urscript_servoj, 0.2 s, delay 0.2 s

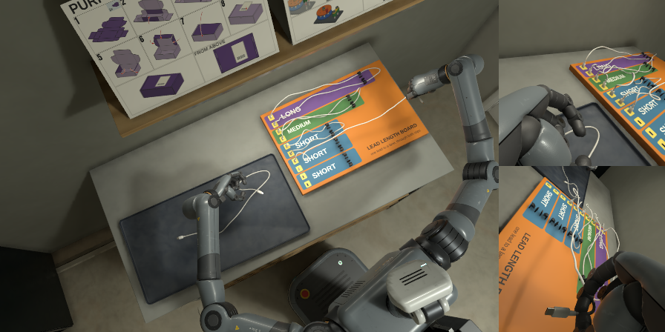R joints 7 70 23 73 96 -95 -78, 464 -617 162, 14 -8 -99, 51 86 0, 0, tips 18 38 107, 24 49 108, 6 45 64, -14 43 56. L joints 57 52 -54 80 119 -59 8, 599 77 117, -54 -55 -64, -80 58 18, 11, tips 17 -27 107, 26 -65 109, 6 -44 75, -13 -40 67. Torso joints 649. Base. Camera 286 218 1508, 25 -14 -96, -63 -77 -5
servoj([0.1212, 1.2179, 0.3928, 1.2707, 1.6779, -1.6530, -1.3594]) # right
rq_move(255) # right
set_thumb([0.018, 0.038, 0.107]) # right
set_index([0.024, 0.049, 0.108]) # right
set_middle([0.006, 0.045, 0.064]) # right
set_ring([-0.014, 0.043, 0.056]) # right
servoj([0.9865, 0.9005, -0.9441, 1.4049, 2.0789, -1.0348, 0.1458]) # left
rq_move(227) # left
set_thumb([0.017, -0.027, 0.107]) # left
set_index([0.026, -0.065, 0.109]) # left
set_middle([0.006, -0.044, 0.075]) # left
set_ring([-0.013, -0.040, 0.067]) # left
set_torso([0.649])
set_base([0.000, 0.000, 0.0000])

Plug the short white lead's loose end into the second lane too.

servoj([0.2657, 1.1903, 0.2196, 1.1003, 1.6736, -1.8020, -1.6080]) # right
set_thumb([0.018, 0.044, 0.104]) # right
set_index([0.023, 0.043, 0.104]) # right
set_ring([-0.013, 0.043, 0.056]) # right
servoj([0.9862, 0.9012, -0.9441, 1.4058, 2.0791, -1.0345, 0.1460]) # left
set_middle([0.006, -0.043, 0.075]) # left
